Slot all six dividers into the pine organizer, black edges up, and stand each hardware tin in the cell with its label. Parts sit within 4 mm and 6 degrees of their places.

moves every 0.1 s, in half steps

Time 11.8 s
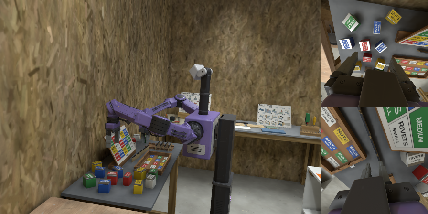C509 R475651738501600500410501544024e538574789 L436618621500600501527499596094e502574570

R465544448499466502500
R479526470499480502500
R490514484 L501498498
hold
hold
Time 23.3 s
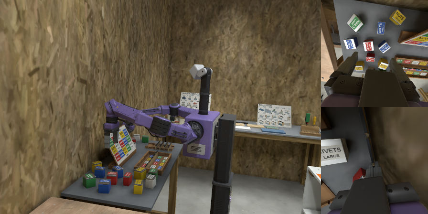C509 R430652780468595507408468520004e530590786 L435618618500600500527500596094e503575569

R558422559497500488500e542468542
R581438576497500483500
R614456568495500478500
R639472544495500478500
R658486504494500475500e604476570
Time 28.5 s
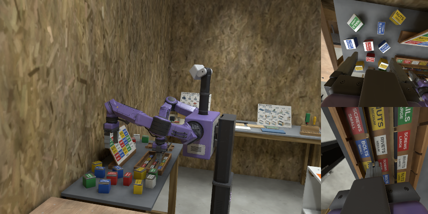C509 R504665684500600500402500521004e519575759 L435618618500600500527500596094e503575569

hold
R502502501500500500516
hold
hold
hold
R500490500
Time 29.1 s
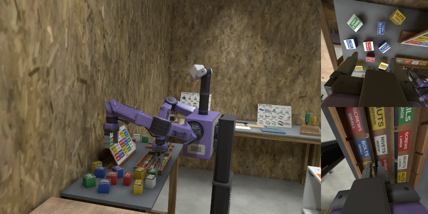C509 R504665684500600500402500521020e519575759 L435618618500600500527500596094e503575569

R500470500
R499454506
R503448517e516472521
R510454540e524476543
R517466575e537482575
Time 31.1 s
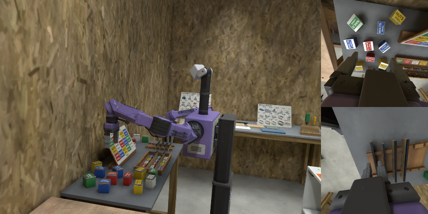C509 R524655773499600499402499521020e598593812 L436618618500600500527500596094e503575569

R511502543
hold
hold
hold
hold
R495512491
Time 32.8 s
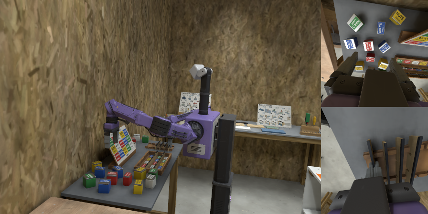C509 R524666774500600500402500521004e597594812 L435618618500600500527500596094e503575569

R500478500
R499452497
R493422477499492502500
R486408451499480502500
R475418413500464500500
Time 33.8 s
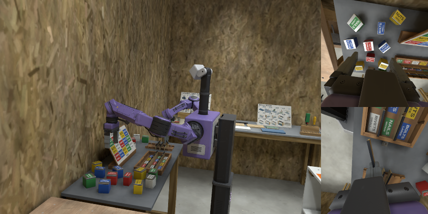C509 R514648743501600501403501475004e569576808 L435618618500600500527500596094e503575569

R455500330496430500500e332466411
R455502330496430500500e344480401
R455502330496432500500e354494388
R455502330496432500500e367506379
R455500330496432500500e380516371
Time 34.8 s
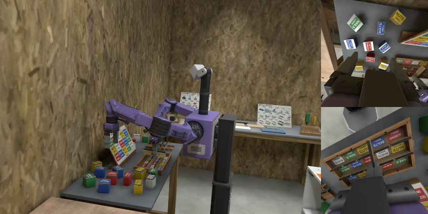C509 R497648681503600500457501410004e519577760 L435618618500600500527500596094e503575569

R470524386497454501500e469546394
R479528423497468501500
R489526459
R493516481
hold
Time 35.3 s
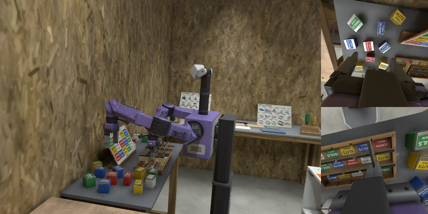C509 R493653666504600500478500402004e515584745 L435618618500600500527500596094e503575569

hold
hold
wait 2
R500502500
R500506500
R500510500
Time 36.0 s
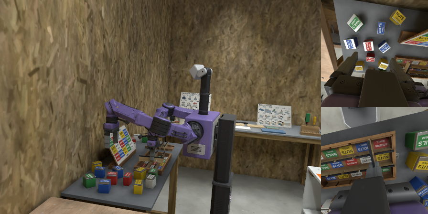C509 R493653665504600499479500402004e515584745 L435618618500600500527500596094e503575569

R500514500
R500514500
R502516501
R502514501
R500516500
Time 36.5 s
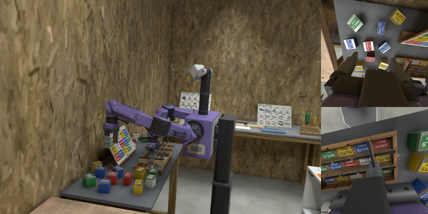C509 R493657666504600500479500402004e514585745 L435618618500600500527500596094e503575569

R500514500
R497512501
R495508502
R495508502499498502500
R496510503500498504500
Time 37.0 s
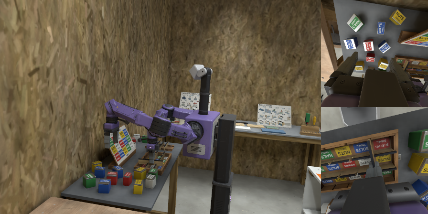C509 R492659666503600499479500402004e514587745 L435618618500600500527500596094e503575569

R499512502
R502514501502500505500
R502514501502500505500
R503516499
R500514500e499510502
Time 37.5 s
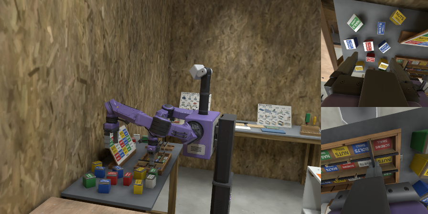C509 R492662666500600500479500402004e514587744 L435618618500600500527500596094e503575569

R500516500e498514499
R500516500e498516499
R500516500
R500514500
R500512500
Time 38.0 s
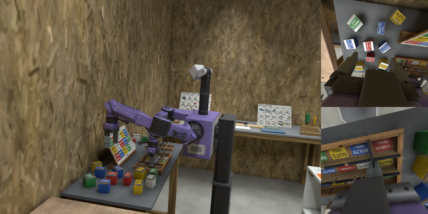C509 R492665666500600500479500402004e514590744 L435618618500600500527500596094e503575569

hold
hold
hold
R500500500
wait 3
R500500500500500500516
hold
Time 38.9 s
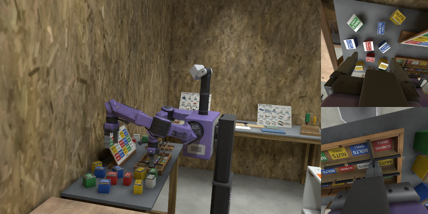C509 R492665666500600500479500402004e514590744 L435618618500600500527500596094e503575569

hold
R500500500
hold
R500486500
R502466501
R504440511500504500500
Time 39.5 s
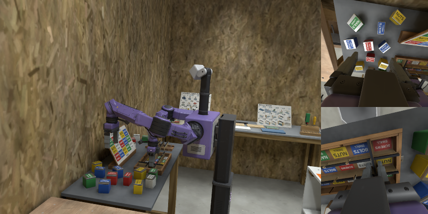C509 R492663665500600500479500402020e514589744 L435618618500600500527500596094e503575569

R507420523500508500500e510450529
R512418554500522500500e517446561
R520430594500536500500
R526452630500548500500
R531474652500558500500e554452637
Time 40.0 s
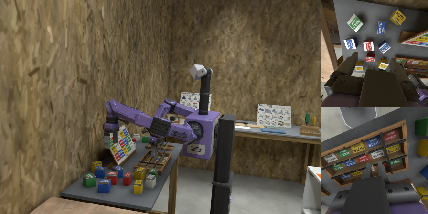C509 R495649680499600500461500408020e518578757 L435618618500600500527500596094e503575569

R536488661501562498500e567464643
R537496664501564498500e579474640
R536500666501564498500e593480635
R536500666501564498500e606486631
R538500667501564498500e618494623
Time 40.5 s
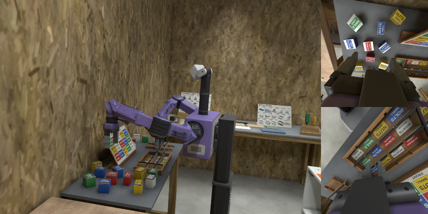C509 R502648712499600500426499433020e534572784 L435618618500600500527500596094e503575569

R538500667501564498500e629504615
R538502667501564498500e639512604
R536502666501564498500e647522592
R536502666501564498500e651534579
R538502667501564498500e653544564
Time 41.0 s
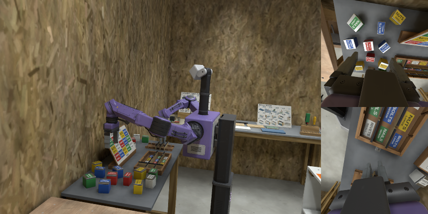C509 R508648741499600499406499465020e561575805 L435618618500600500527500596094e503575569

R539502665501564498500e653554551
R538502667501564498500e647562535
R537512659501562498500e630570520
R534524647502558496500
R528538618504546497500
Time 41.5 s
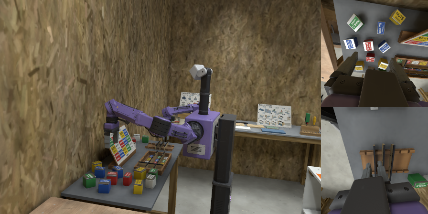C509 R515649775499600499401499510020e589587812 L436618618500600500527500596094e503575569

R518546582503532499500
R511542547503518499500
hold
hold
hold
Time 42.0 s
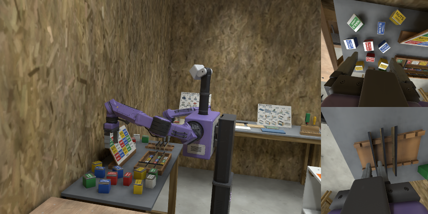C509 R517655783500600500402500521020e596592812 L435618618500600500527500596094e503575569

hold
R500504500
R500516500
R498532499
R497546501
R497554501
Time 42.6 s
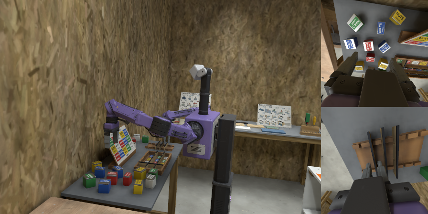C509 R517659783500600500402500521020e595593812 L435618618500600500527500596094e503575569

R497544501
R498532499
hold
R500508500500500500480
hold
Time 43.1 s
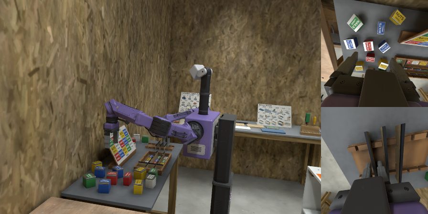C509 R517666783500600500402500521020e593593812 L435618618500600500527500596094e503575569

hold
hold
R500496500
R500476500
R499452493500502500500
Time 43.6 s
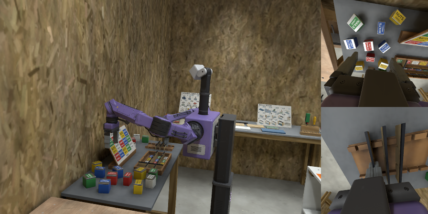C509 R517665783500600500402500521004e593593812 L435618618500600500527500596094e503575569

R494430471500512500500
R487424438500526500500
R479438399502544501500
R473456367502560501500e397428488
R470476346500568500500e369416473
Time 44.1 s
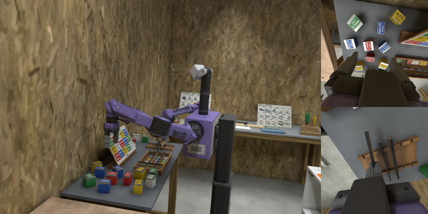C509 R514653770500600501408499539004e585585812 L436618618500600500527500596094e503575569

R468488334500574500500e352416458
R468496330498574499500e344416437
R469498328498576499500e343420416
R469498328498576499500e350426397
R469498328498576499500e359434382
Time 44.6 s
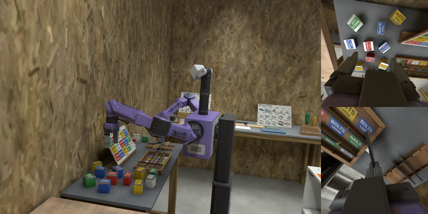C509 R508651738502600502438499579004e555568799 L435618618500600500527500596094e503575569

R467498327498576499500e372444368
R467500327497574501500e387452355
R468500325497574501500e403462350
R467500327497574501500e419470344
R469502332497572501500e436480347
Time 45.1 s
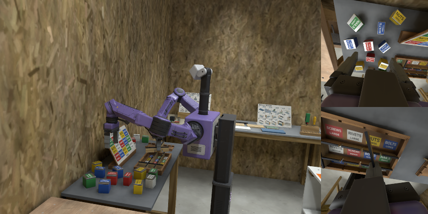C509 R501651705503600502484499599004e533558771 L435618618500600500527500596094e503575569

R471504347497568501500e451490357
R478510379497554501500
R484514413497538501500
R489512448497522501500
R493508472
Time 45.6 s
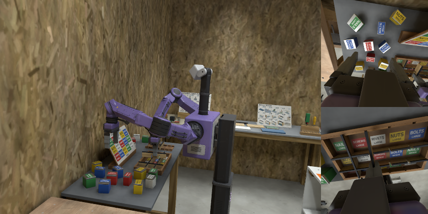C509 R497653682504600500519499598004e526557749 L435618618500600500527500596094e503575569

R496504489
hold
hold
hold
R500502500
R500506500
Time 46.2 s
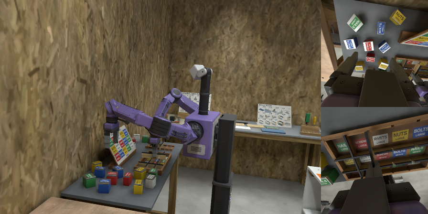C509 R496653681503600500521500598004e525558748 L435618618500600500527500596094e503575569

R500512500
R500514500
R502516501
R501516503
R501516503
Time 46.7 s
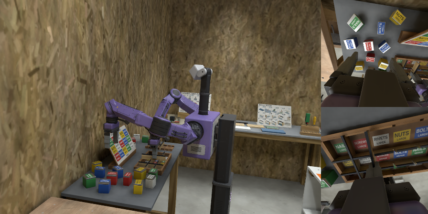C509 R496656681503600500521500598004e525559748 L435618618500600500527500596094e503575569

R500516500
R500514500
R497510501
R495508502
R495508502499500502500
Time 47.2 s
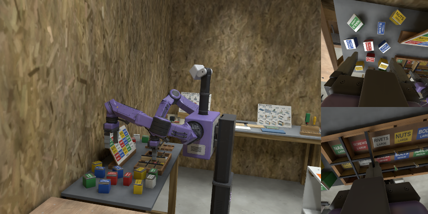C509 R496659681503600500521500598004e524560747 L435618618500600500527500596094e503575569

R497510501
R500512500500500504500
R502514501502500505500e497502496
R502516501502500505500
R502516501
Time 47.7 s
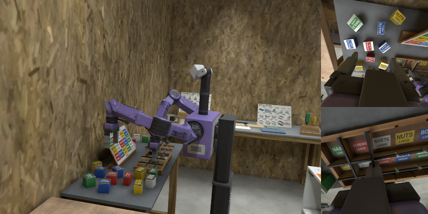C509 R496661681501600500521500598004e523560746 L435618618500600500527500596094e503575569

R500516500
R500514500
R500514500
R500514500
R500516500
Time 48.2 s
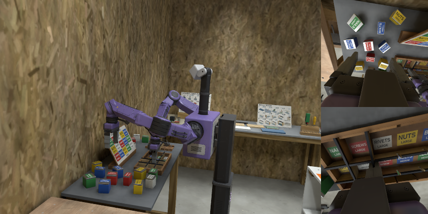C509 R496664681500600500521500598004e523562745 L435618618500600500527500596094e503575569

hold
hold
hold
R500500500
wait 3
R500500500500500500516
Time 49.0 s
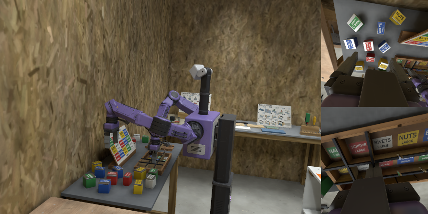C509 R496665681500600500521500598004e522562745 L435618618500600500527500596094e503575569

hold
hold
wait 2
R500486500
R502466501
R503442508
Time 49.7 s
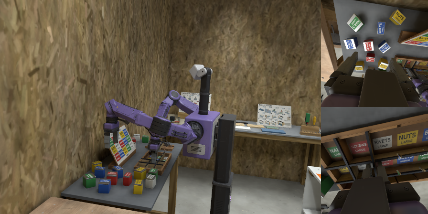C509 R496663681500600500521500598020e523561745 L435618618500600500527500596094e503575569

R503424517e527462533
R507430541500496500500e530464554
R509450573500490500500e532474577
R513474608500476500500e536488606
R517490637500458500500e544504630
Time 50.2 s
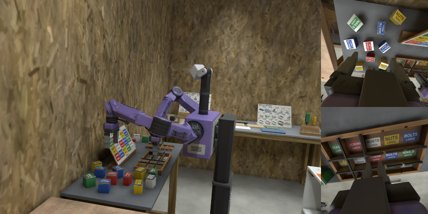C509 R497652690500600500516500599020e529555756 L435618618500600500527500596094e503575569

R520498654500442500500e554520646
R522500663501430498500e568532654
R523502666503424499500e580542652
R523502666503420499500e595550645
R524502667503418499500e607558633
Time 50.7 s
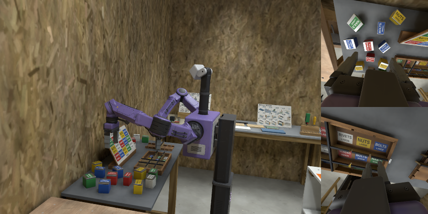C509 R501651721499600499472500596020e542561786 L435618618500600500527500596094e503575569

R522502668503418499500e618564620
R522502668503418499500e625568604
R522502668503420499500e630572589
R524504667503420499500e630576571
R524504667503420499500e627576554
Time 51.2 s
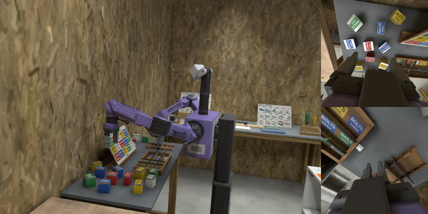C509 R504651750499600499430500571020e567574807 L435618618500600500527500596094e503575569

R523508662504422497500e616572540
R521512654504426497500
R518518628503438499500
R514526595503454499500
R509526560503472499500
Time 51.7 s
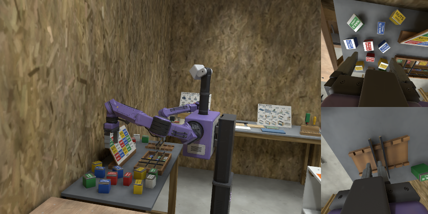C509 R509653781499600499404500527020e586586812 L435618618500600500527500596094e503575569

hold
hold
hold
hold
R500502500
R498516499
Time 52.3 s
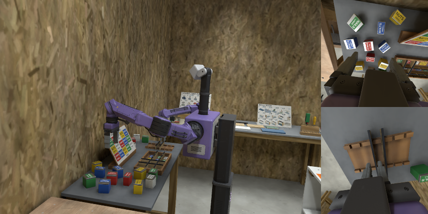C509 R509656785500600500402500522020e588588812 L435618618500600500527500596094e503575569

R496532498
R497548496
R495552496
R497544496
R498530499
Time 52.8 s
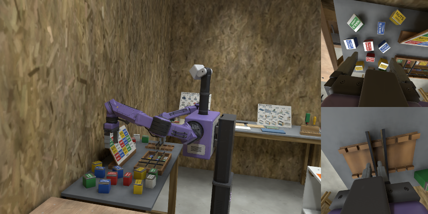C509 R509663784500600500402500522020e585588812 L435618618500600500527500596094e503575569

R500518500500498500500
R500508500500498500480
R500504500
hold
hold
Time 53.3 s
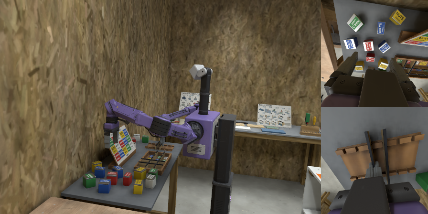C509 R508666784500600500402500521004e584589812 L435618618500600500527500596094e503575569

R500496500
R500478500
R500454496500504500500
R498432472500516500500
R495424442500530500500
R489436402500550500500e450456489
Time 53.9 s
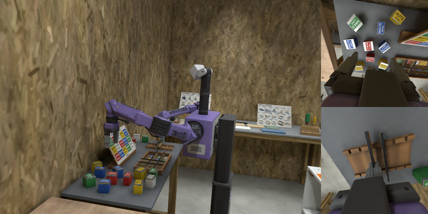C509 R508659782500600500403500525004e584586812 L435618618500600500527500596094e502575569

R487454370501566498500
R485474346501578498500
R485488336501584498500
R485494331500586500500e372424434
R485496331500586500500e371426418
